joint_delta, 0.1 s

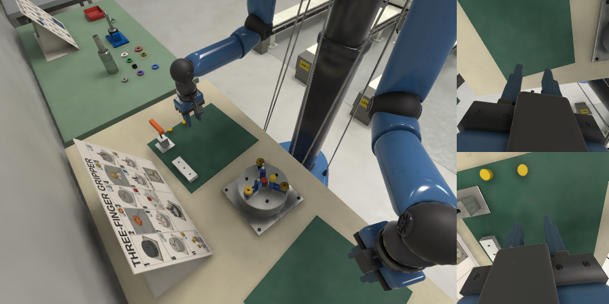R joints 4 -3 96 -2 -94 89, 415 -245 92, -1 -4 -100, -100 5 0, 36. L joints 27 19 93 0 -111 -56, 489 426 223, 0 0 -100, -48 -88 0, 35. Torso joints 834. Base. Camera 730 320 763, -37 -44 -82, -72 69 -5

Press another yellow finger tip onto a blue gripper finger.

R587513463511525414500 B500500500
